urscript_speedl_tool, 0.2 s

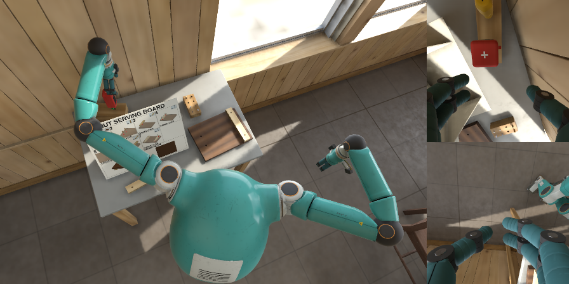R 592 1124 374, 0 100 0, -86 1 -51, 13, tips 0 -16 145, 12 14 146, -12 14 146. L -332 1092 706, 1 100 1, 1 -1 100, 74, tips 0 46 145, 12 -45 147, -12 -44 147. Base. Camera 1359, 9 92 38, 100 -9 0

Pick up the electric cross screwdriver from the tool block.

speedl(in_tool([0.000, 0.000, 0.000, 0.00, 0.00, 0.00]), a=5) # right
rq_move(229) # right
set_thumb([0.000, 0.000, 0.000]) # right
set_index([0.000, 0.000, 0.000]) # right
set_middle([0.000, 0.000, 0.000]) # right
speedl(in_tool([0.125, -0.064, 0.013, 0.01, 0.04, -0.21]), a=5) # left
rq_move(105) # left
set_thumb([0.000, 0.000, 0.000]) # left
set_index([0.000, 0.000, 0.000]) # left
set_middle([0.000, 0.000, 0.000]) # left
set_base([0.000, 0.000, 0.00])
